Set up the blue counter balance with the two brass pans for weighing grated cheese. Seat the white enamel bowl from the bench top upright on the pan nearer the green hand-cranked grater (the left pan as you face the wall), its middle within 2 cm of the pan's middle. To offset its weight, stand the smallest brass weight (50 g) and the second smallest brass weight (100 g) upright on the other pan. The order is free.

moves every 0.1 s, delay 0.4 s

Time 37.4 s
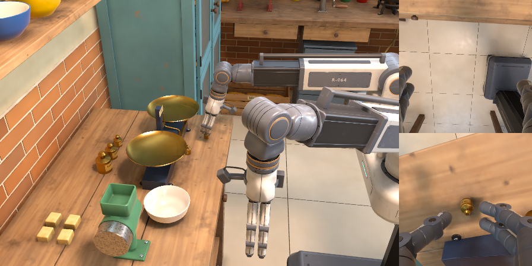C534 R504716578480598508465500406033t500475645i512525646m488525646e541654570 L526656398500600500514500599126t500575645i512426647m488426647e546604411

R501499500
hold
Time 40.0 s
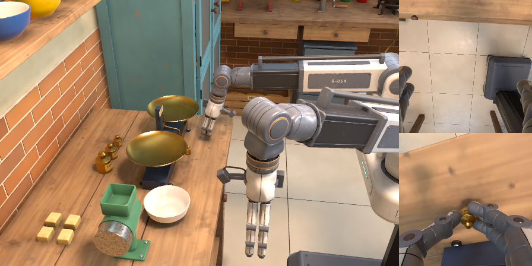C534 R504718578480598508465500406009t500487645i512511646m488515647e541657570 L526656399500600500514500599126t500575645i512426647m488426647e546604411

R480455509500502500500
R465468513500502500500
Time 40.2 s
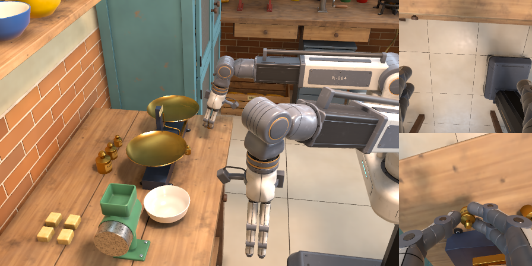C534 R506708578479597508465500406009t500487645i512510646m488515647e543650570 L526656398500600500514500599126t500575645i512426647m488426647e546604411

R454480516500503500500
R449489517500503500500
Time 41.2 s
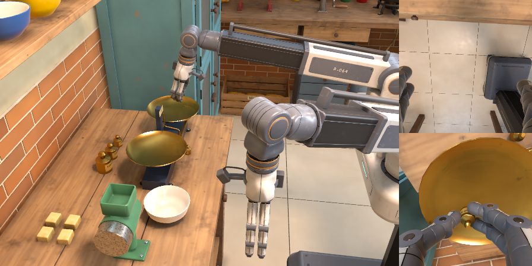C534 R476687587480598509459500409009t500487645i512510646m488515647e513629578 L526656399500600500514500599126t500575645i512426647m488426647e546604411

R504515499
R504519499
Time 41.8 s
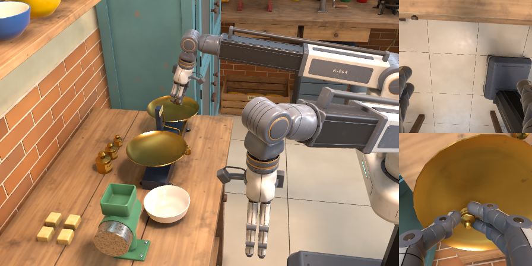C534 R476690587480597509459500409009t500487645i512510646m488515647e513632578 L526656398500600500514500599126t500575645i512426647m488426647e546604411

hold
hold
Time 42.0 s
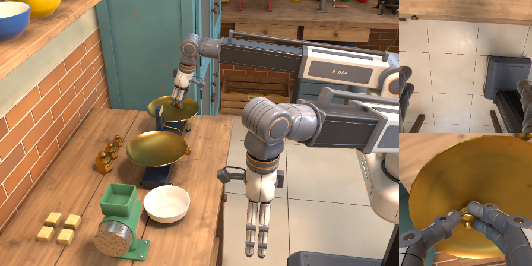C534 R476695587480597509459500409009t500487645i512510646m488515647e513635578 L526656398500600500514500599126t500575645i512426647m488426647e546604411

Rt500508497i500495498m500492497
R500497501t500503499i500498499m500497499
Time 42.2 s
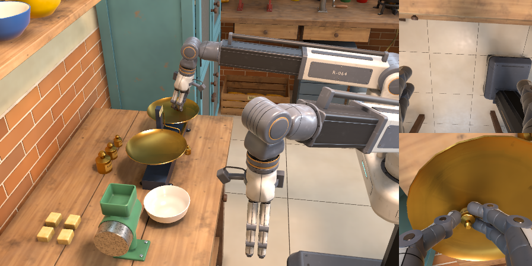C534 R476697587480598509459500409009t500487645i512510646m488515647e513638578 L526656398500600500514500599126t500575645i512426647m488426647e546604411

Rt500499500i500501500m500501500
Rt500498500i500502500m500502500
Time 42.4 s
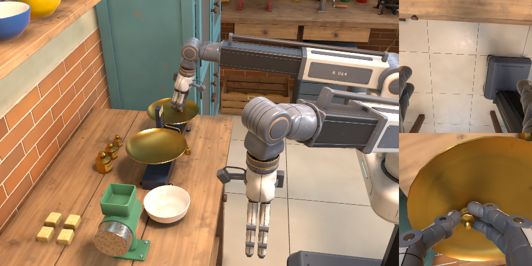C534 R476697587480597509459500409009t500487645i512510646m488515647e513638578 L526656398500600500514500599126t500575645i512426647m488426647e546604411

Rt500497500i500503500m500503500
Rt500496500i500505500m500504500
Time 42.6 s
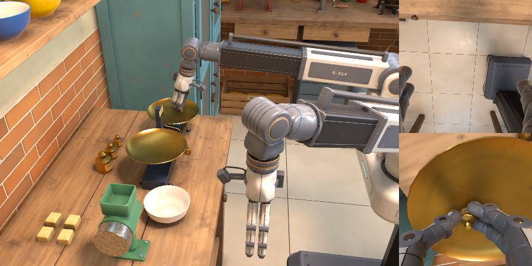C534 R476697587480597509459500409009t500487645i512510646m488515647e513638578 L526656398500600500514500599126t500575645i512426647m488426647e546604411

Rt500489500i500514500m500511500
R502494500t500488500i500514501
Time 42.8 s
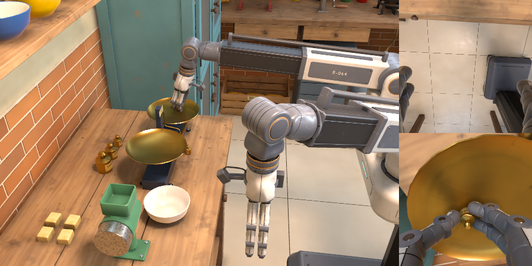C534 R476697587480597509459500409011t500485646i512511646m488516647e513638578 L526656398500600500514500599126t500575645i512426647m488426647e546604411

R503485499i500511500
R506477497500499500500i500505500
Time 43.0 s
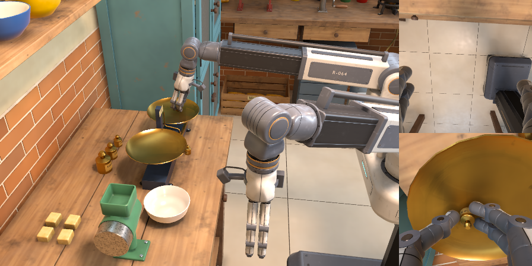C534 R476697587480597509459500409015t500484646i512513646m488518647e513638578 L526656398500600500514500599126t500575645i512426647m488426647e546604411

R510475492501498501500
R517481483502495503500
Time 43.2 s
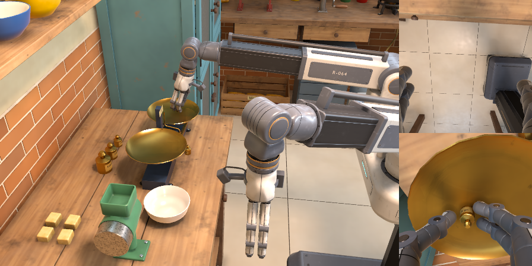C534 R476697587480597509459500409028t500477646i512520646m488524647e513638578 L526656398500600500514500599126t500575645i512426647m488426647e546604411

R526490470503491505500
R534500460503487507500
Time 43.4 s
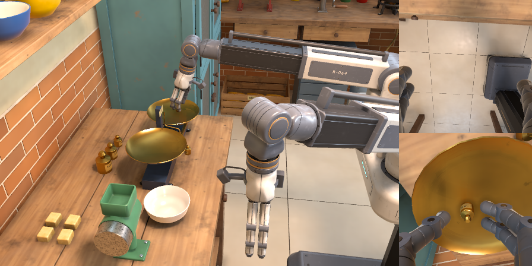C534 R477694587479597509459500409038t500472646i512527647m488528647e514636578 L526656399500600500514500599126t500575645i512426647m488426647e546604411

R537505456503485509500
R535513456503484509500
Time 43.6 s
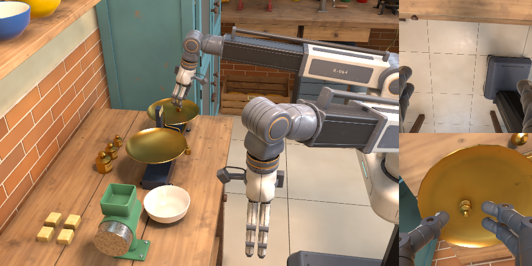C534 R479689585478597509461500408040t500471646i512528647m488528647e515632577 L526656399500600500514500599126t500575645i512426647m488426647e546604411

R530523458502483509500
R519534463501481510500
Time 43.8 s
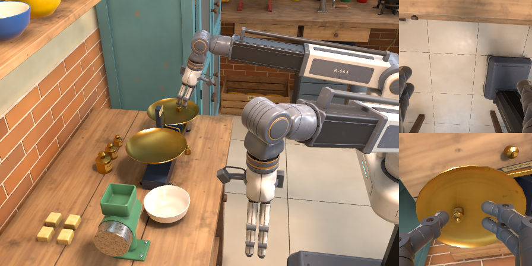C534 R484688579474596510467501405040t500471646i512528647m488528647e522631572 L526656399500600500514500599126t500575645i512426647m488426647e546604411

R504540472500479510500
R491539483499480509500
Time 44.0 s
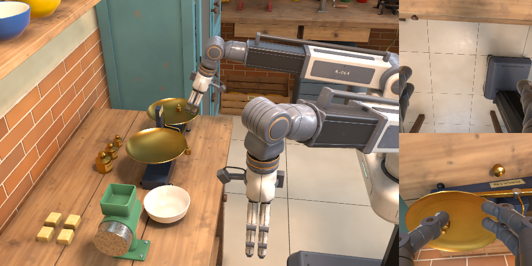C534 R491689570467594508478501403040t500471646i512528647m488528647e534633565 L526656398500600500514500599126t500575645i512426647m488426647e546604411

R483531492499485507500
R485521498499490504500
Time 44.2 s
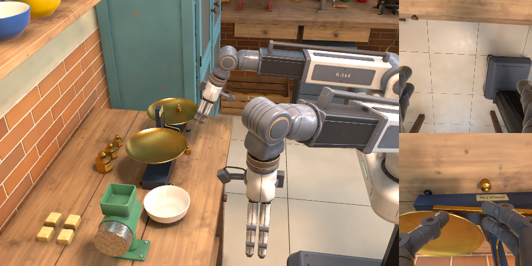C534 R497695561460591505489501401040t500471646i512528647m488528647e544638559 L526656398500600500514500599126t500575645i512426647m488426647e546604411

R492510500
R498502501499499501500
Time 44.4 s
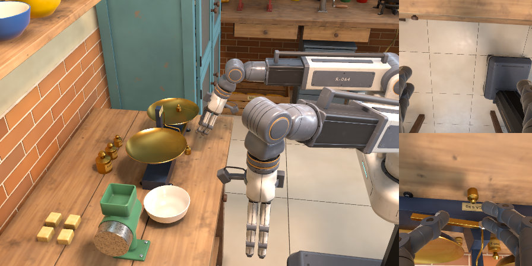C534 R497703556453588499504501400040t500471646i512528647m488528647e550646556 L526656398500600500514500599126t500575645i512426647m488426647e546604411

hold
R501498501
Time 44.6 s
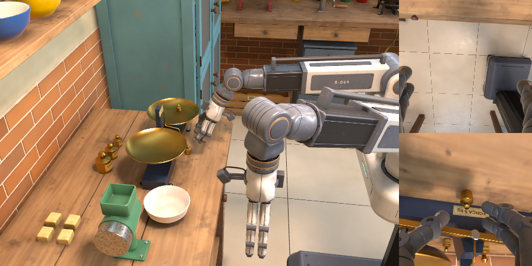C534 R493709554450586494513501401040t500471646i512528647m488528647e549653557 L526656398500600500514500599126t500575645i512426647m488426647e546604411

R501499501
R498506501
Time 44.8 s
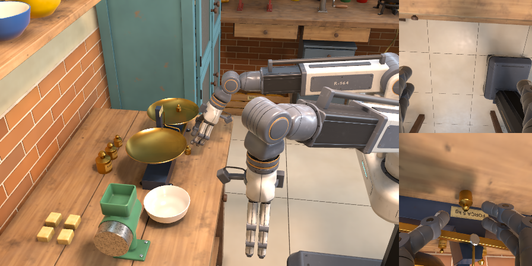C534 R492711554450586492516500401040t500471646i512528647m488528647e547655558 L526656398500600500514500599126t500575645i512426647m488426647e546604411

R495515500
R491521499
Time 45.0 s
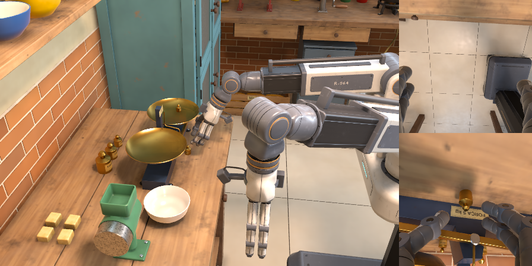C534 R492711554449586492516500401040t500471646i512528647m488528647e547656559 L526656398500600500514500599126t500575645i512426647m488426647e546604411

R489522499
R489519499
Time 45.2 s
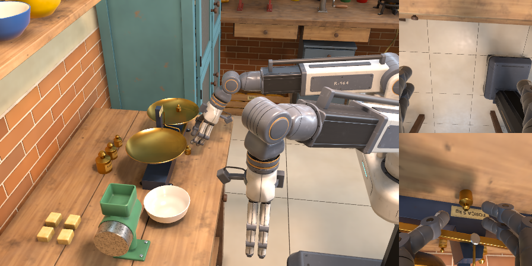C534 R492711555449586492516500401040t500471646i512528647m488528647e547656559 L526656398500600500514500599126t500575645i512426647m488426647e546604411

R492514499
R496507499
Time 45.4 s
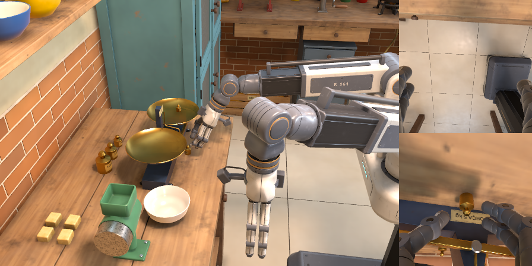C534 R490715554449586492516500401040t500471646i512528647m488528647e546658559 L526656398500600500514500599126t500575645i512426647m488426647e546604411

R499502500
hold
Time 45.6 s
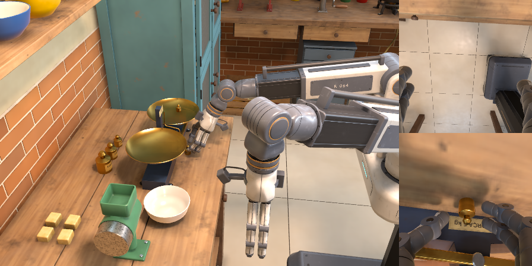C534 R488718554449586492516500401040t500471646i512528647m488528647e544662558 L526656398500600500514500599126t500575645i512426647m488426647e546604411

hold
Rt500505500i500496501m500494500
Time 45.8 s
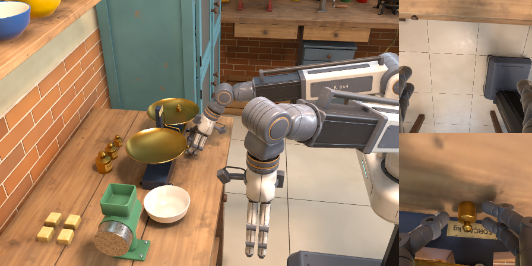C534 R486722554449586492516500401040t500471646i512528647m488528647e542665558 L526656398500600500514500599126t500575645i512426647m488426647e546604411

hold
Rt500505500i500495500m500494499
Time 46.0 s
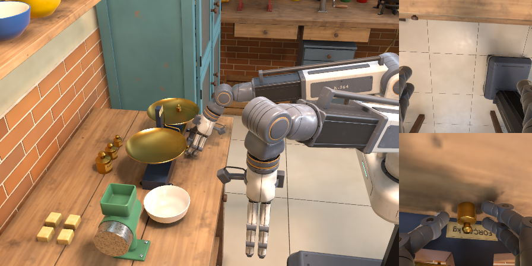C534 R486722554449586492516500401040t500471646i512527646m488528647e541665558 L526656398500600500514500599126t500575645i512426647m488426647e546604411

Rt500505500i500494500m500494500
Rt500505500i500494500m500494500
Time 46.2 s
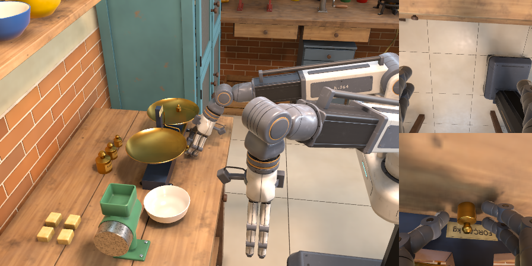C534 R486722554449586492516500401040t500471646i512527646m488528647e541665558 L526656398500600500514500599126t500575645i512426647m488426647e546604411

Rt500505500i500494500m500495500
Rt500505500i500494500m500494500
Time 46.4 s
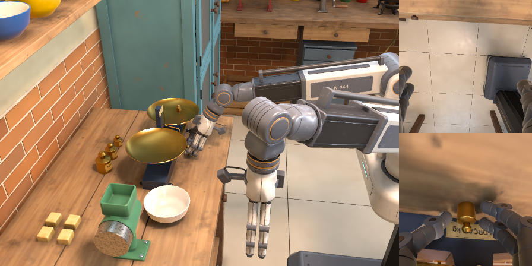C534 R486722554449586492516500401033t500475646i512526647m488524647e541665558 L526656398500600500514500599126t500575645i512426647m488426647e546604411

Rt500505500i500494500m500499500
Rt500500499i500494500
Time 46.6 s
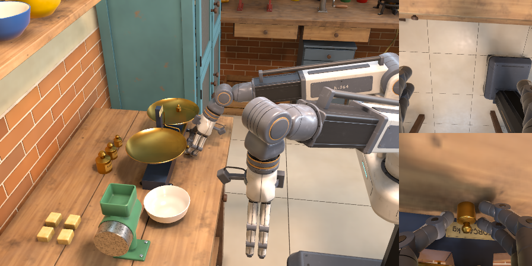C534 R486722554449586492516500401029t500477646i512524647m488522647e541665558 L526656398500600500514500599126t500575645i512426647m488426647e546604411

Ri500494499
Ri500494499
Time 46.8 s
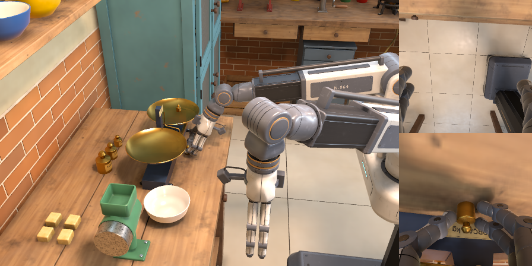C534 R486722554449586492516500401022t500481646i512521647m488518647e541665558 L526656398500600500514500599126t500575645i512426647m488426647e546604411

Ri500494499
Rt500503499i500498499m500496498
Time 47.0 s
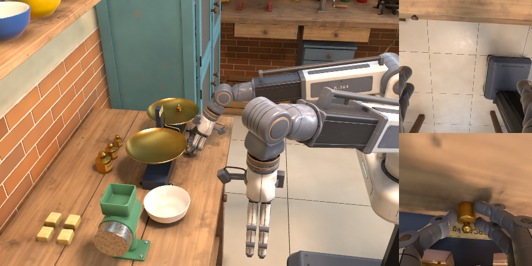C534 R486722554449586492516500401020t500482646i512519647m488518648e541665558 L526656398500600500514500599126t500575645i512426647m488426647e546604411

Rt500507498i500496499m500493498
Rt500511496i500493497m500491497
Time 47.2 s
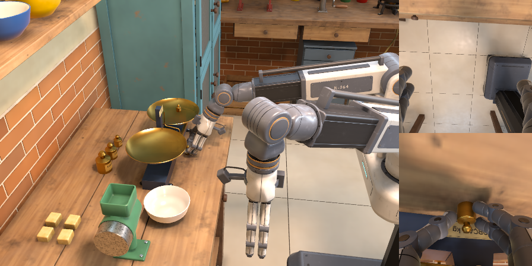C534 R486722554449586492516500401020t500481645i512516647m488518647e541665558 L526656398500600500514500599126t500575645i512426647m488426647e546604411

Rt500511496
R504495501t500509497i500494498m500493498
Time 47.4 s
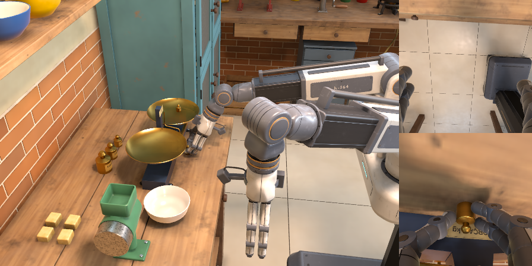C534 R486722554449586492516500401019t500480645i512515647m488518647e541665558 L526656398500600500514500599126t500575645i512426647m488426647e546604411

R509486502t500507498i500496499m500494498
R516474499500501500500
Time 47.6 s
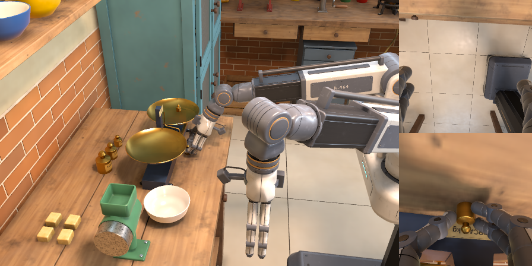C534 R486722554449586492515500401017t500481645i512515647m488517647e541665558 L526656398500600500514500599126t500575645i512426647m488426647e546604411

R524464493501503499500
R523456492501504498500t500508497i500495498m500493497
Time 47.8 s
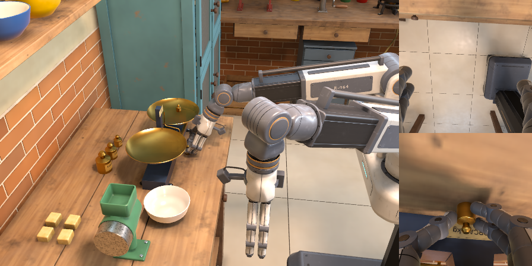C534 R486723554449586492515500401016t500482645i512514646m488517647e541665558 L526656398500600500514500599126t500575645i512426647m488426647e546604411

R511449498501503497500t500509497i500494498m500492497
R494446511501501496500t500510496m500491497
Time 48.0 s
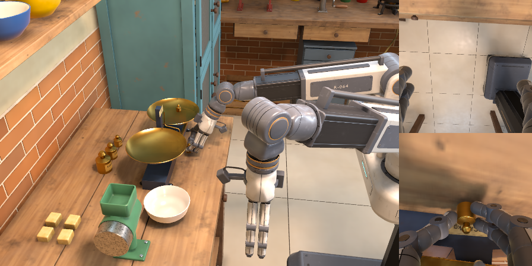C534 R488719554449586492515500401017t500482645i512514646m488517647e543664558 L526656398500600500514500599126t500575645i512426647m488426647e546604411

R481449522500499495500
R471459532500498495500i500494498
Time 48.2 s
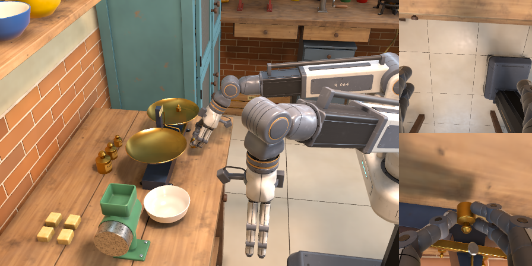C534 R491714553450586493514500401017t500482645i512514646m488517647e547658557 L526656399500600500514500599126t500575645i512426647m488426647e546604411

R464473540500498495500
R460485544500498495500
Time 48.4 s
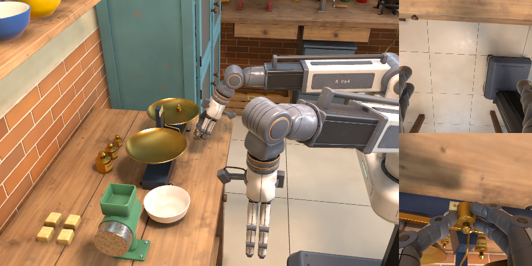C534 R494702553452587495511501401016t500482645i512514646m488517646e549650555 L526656398500600500514500599126t500575645i512426647m488426647e546604411

R457492543500499496500
R460498538501499497500
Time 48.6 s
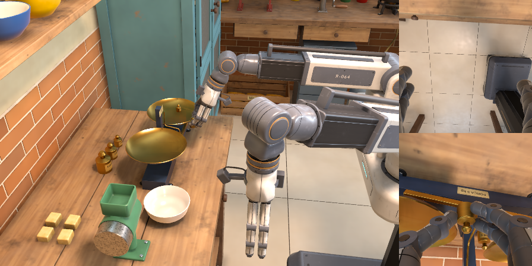C534 R490692557455589495512500401016t500482645i512514646m488517646e544641558 L526656398500600500514500599126t500575645i512426647m488426647e546604411

R468504528501500497500
R480506517
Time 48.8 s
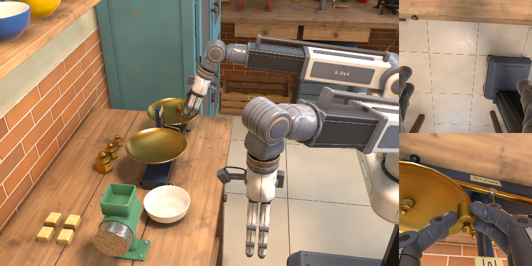C534 R482688566458591495514500401016t500482645i512514646m488517646e534635565 L526656398500600500514500599126t500575645i512426647m488426647e546604411

R491503508
hold
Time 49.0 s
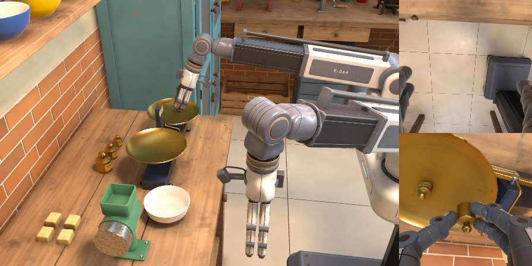C534 R475687572461592494514500401016t500482645i512514646m488517646e524633572 L526656398500600500514500599126t500575645i512426647m488426647e546604411

hold
hold
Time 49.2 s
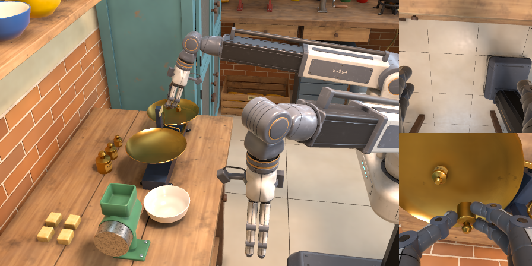C534 R468688578463593494515500401016t500482645i512514646m488517646e515633578 L526656399500600500514500599126t500575645i512426647m488426647e546604411

hold
hold
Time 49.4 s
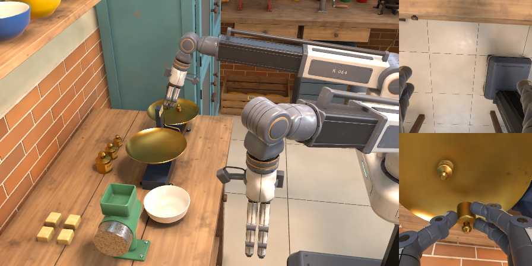C534 R465689580463593495515500401016t500482645i512514646m488517646e512634579 L526656399500600500514500599126t500575645i512426647m488426647e546604411

R501498499
hold
